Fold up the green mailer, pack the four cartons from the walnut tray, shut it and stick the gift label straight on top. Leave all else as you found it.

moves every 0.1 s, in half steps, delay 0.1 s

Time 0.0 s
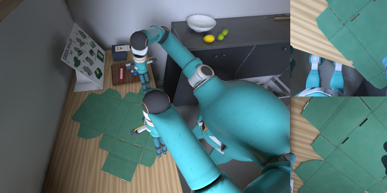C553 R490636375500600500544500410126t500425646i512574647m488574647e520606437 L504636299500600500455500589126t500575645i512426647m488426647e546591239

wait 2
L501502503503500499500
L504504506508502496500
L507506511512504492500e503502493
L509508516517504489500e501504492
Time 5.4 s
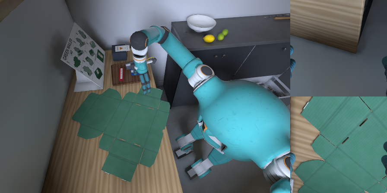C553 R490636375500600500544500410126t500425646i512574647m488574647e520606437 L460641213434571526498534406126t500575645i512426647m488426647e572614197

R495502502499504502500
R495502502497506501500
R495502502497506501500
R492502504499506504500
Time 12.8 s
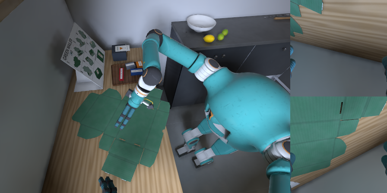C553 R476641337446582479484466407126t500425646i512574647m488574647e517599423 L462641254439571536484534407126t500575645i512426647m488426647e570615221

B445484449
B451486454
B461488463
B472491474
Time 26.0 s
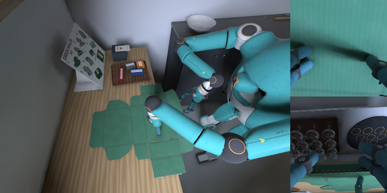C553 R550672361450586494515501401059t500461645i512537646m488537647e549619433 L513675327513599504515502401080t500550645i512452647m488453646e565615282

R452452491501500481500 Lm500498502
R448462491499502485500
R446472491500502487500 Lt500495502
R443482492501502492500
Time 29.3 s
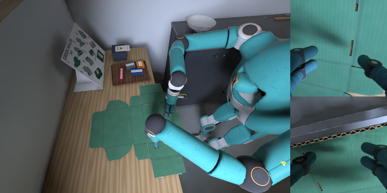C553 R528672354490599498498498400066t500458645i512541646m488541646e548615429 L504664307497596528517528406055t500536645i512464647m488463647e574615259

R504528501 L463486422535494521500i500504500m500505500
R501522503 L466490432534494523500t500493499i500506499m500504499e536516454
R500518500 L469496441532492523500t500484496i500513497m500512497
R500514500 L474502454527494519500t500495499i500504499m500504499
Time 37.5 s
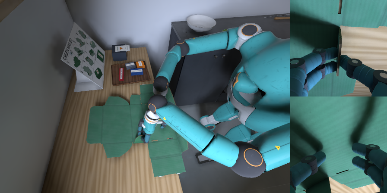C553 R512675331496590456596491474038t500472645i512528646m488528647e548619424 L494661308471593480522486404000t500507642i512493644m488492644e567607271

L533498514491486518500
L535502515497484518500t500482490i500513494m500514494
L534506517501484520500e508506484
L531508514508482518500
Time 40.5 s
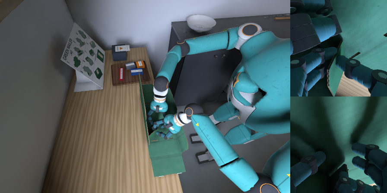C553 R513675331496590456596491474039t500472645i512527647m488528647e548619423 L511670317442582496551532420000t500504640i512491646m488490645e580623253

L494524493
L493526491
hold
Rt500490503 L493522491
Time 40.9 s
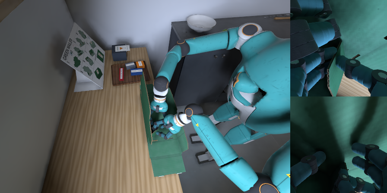C553 R512675331496590456596491473038t500472645i512527647m488528647e548619423 L511671317442581496550532420000t500503640i512490646m488491645e581624253

Ri500505502
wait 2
R502516511t500487502i500507501m500502500
R504490525501502496500t500499502i500498501m500495500
R497454537489520500500t500505500i500493499 L493524489502498490500t500488495i500517492m500516493
R490418537473540505500t500508499i500493499 L497528490503498482500
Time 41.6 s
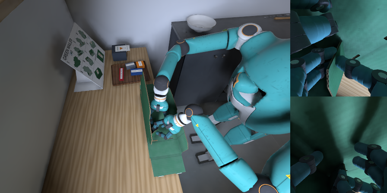C553 R513673334496590456595491471044t500467647i512530648m488527647e548618430 L511671317442582497551532420000t500503640i512490646m488490645e580623253

R488400538465554508500t500508499i500493499m500496500 L499532491504498478500
R486394533464558510500t500511497i500492498m500492498 L499534491504500478500
R482400519466552511500t500504500i500497500m500498500 L501538492503500475500
R478412501471544508500t500501500 L501540492503498475500
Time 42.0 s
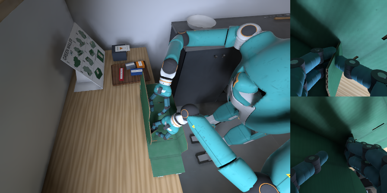C553 R510647342465573441576486437022t500480645i512520646m488519646e553614447 L511671316454589500555528421000t500501639i512488646m488489646e579622254

R471428464482526504500 L503544493503498475500
R469442435i500501500 L503544493502500477500
R478468449 L505542493502500484500
R492492482 L505538493500500489500
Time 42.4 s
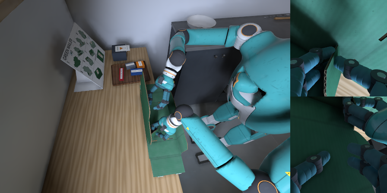C553 R505634333457568440569482430026t500478646i512521647m488521647e549611438 L511673316463593503558525422000t500500638i512487647m488488646e578621256

hold
hold
hold
hold
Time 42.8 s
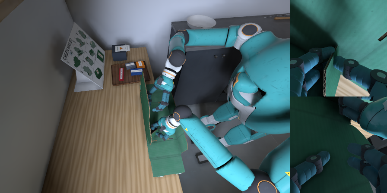C553 R505634333457568440569482430026t500478646i512521647m488521647e549611438 L511673316464593503558525422000t500500638i512487647m488488646e578621256

R494504498
R493506497
R493506497
hold
hold
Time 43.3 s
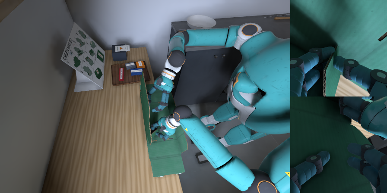C553 R504634333457568440569482430026t500478646i512521647m488521647e549611438 L511673316464593503558525422000t500500638i512487647m488488646e578621256

hold
L504540495
L504542495
L504544495
L504546495
hold
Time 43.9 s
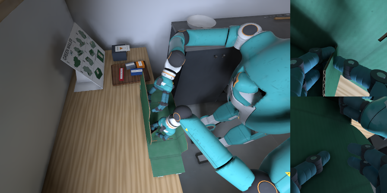C553 R504634333457568440569482430026t500478646i512521647m488521647e549611438 L511673316464593503558525422000t500499638i512487647m488488646e578622256

hold
hold
hold
hold
L504538495
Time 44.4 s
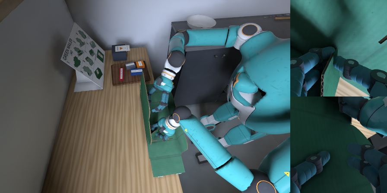C553 R504634333457568440569482430026t500478646i512521647m488521647e549611438 L511674316464593503558525422000t500500638i512487647m488488646e578622256

L504542495
L504544495
L504546495
hold
L504546495
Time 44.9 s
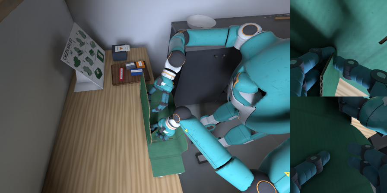C553 R504634333457568440569482430026t500478646i512521647m488521647e549611438 L511675316464593503558525422000t500499637i512487647m488488646e578622256

hold
hold
R472492490499502502500 L504546495
R450484479499506502500
R444486479499506504500
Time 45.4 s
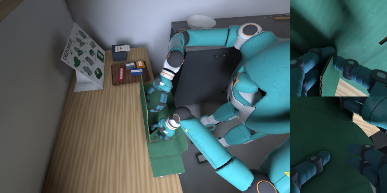C553 R498632330455567441567482428025t500479645i512521647m488521647e548610435 L511675316463593503558525422000t500499637i512487647m488488646e579623256

R444496485500504504500t500499500
R446508491500504504500
R455516494499504504500t500497500
R490512509e502500511
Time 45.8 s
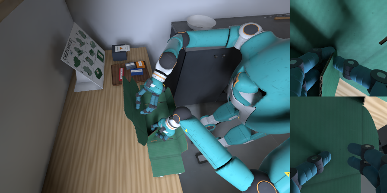C553 R490633329452565442566484427024t500480645i512521647m488521647e547610430 L511675316463593503558525422000t500499637i512487647m488488646e579623256

R525504531499498497500t500500501i500497500m500497500
R557498560501494492500t500504500i500496499m500495499
R570500582502494488500t500512496i500490497m500489497
R553512592501498481500t500521491i500484494m500483494
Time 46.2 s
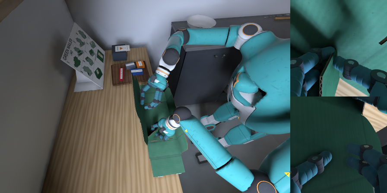C553 R502632342457568441567480428010t500487643i512515645m488514645e550609443 L511675316463593503558525422000t500499637i512487646m488488646e579623256

R530532597499500474500t500497502i500501501m500502501
R514552601500500470500t500490504
R506566611500502470500
R499570613499502470500
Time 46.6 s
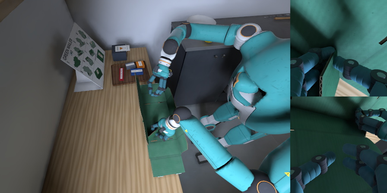C553 R506642362469574441562469428016t500483645i512517646m488516646e560610461 L511675316463593503558526422000t500499637i512487646m488488646e579623256

R487566610499502470500
R463556610499502468500
R440548604499504468500
R425540581500504470500
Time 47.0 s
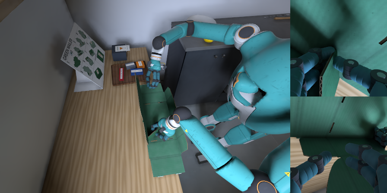C553 R500653386485579440551454427020t500481645i512518647m488518647e566613468 L511675316463593503558525422000t500499637i512487646m488488646e579623256

R421536552501502475500
R428528522502500484500
R441522504
R462514499
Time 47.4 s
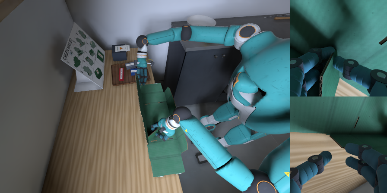C553 R486659393495580440545448427020t500481645i512518647m488518647e558615456 L511675316463593503558525422000t500499637i512487646m488488646e579623256

hold
hold
R496504499500502500500
hold
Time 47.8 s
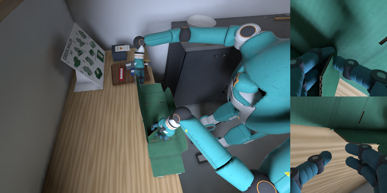C553 R485660393495580441544449427020t500481645i512518647m488518647e557615455 L511675316463593503558525422000t500499637i512487646m488488646e579623256

R491504497
R459514483500506496500
R433526467499512491500
R451536458501510492500 L504548495
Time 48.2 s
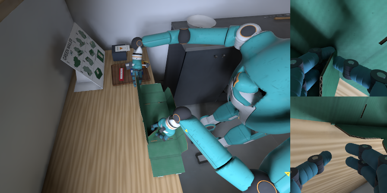C553 R478662390494580440539447425020t500481645i512518647m488518647e552615445 L511675316463593503558525422000t500499637i512487646m488488646e579623256

R485540465501506496500e490508469 L504546495
R515536482506504502500e511510521 L504542495
R536524496513504505500e524506556 L502536494
R555510501521504508500 L500526494
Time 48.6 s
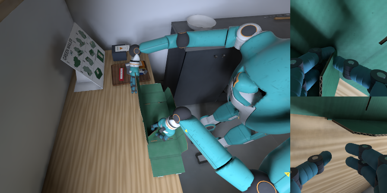C553 R481669385491584446537453420020t500481645i512518647m488518647e553617446 L511675316464593503558525422000t500499638i512487647m488488646e579622256

R571506503525506507500 L500516494
R572502495527506508500 L498510495
R565500479528504506500 L496506494
R558498466528506504500
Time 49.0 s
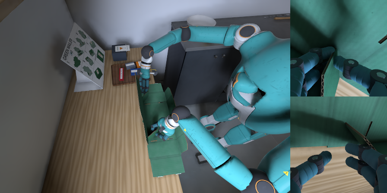C553 R496669384484592465535472411020t500481645i512517646m488518647e558613458 L511674315466594502558523422000t500500639i512487647m488488647e578622256

R548498458527508502500
R539502453523508500500 L501508498
R529502451522506499500
R518502447518504503500
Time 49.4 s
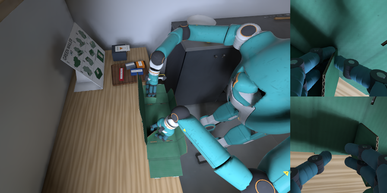C553 R502668376481596480531487406019t500481645i512518646m488516646e554610451 L510674315466594502559523422000t500501639i512487647m488488647e578621256

R505500440516502504500
R494500442511502504500m500503500
R485500449507500505500
R477502457505500504500
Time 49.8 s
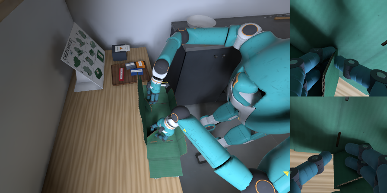C553 R502667364478597489530496405020t500481645i512518647m488517646e549610438 L511674315466594502559523422000t500501639i512488647m488488647e578621256

R476500468503500503500m500502501
R487494482503500503500m500502501
R501482498501500503500e497482501
R517466517494498498500
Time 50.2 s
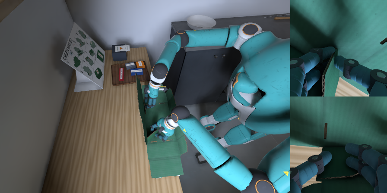C553 R500664360475596491530499405020t500481645i512518647m488519647e547608432 L510674315466594502559523422000t500501639i512487647m488488647e578621256

R531452533486494491500
R549450557472488479500
R566454576457480467500
R550470559463484473500m500499500
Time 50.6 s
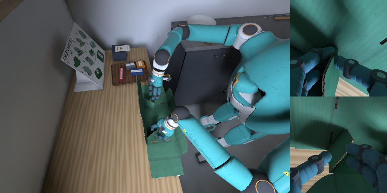C553 R511654373493594467537472411021t500481645i512518647m488519647e554606452 L510674315466594502559523422000t500501639i512487647m488488647e578622256

R521488525
R504500501 Lt500490495i500519492
hold
hold
